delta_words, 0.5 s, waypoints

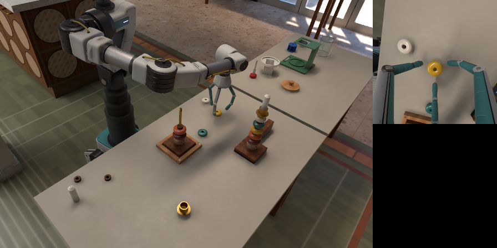R 195 827 1014, 0 100 0, 60 0 -80, 76, tips 0 -44 200, 39 22 200, -38 22 199. Base. Camera 864, 3 68 73, 100 -5 0

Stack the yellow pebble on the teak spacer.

R down 23 near 1 close 15t500509500i493495500m507496500 B500500500
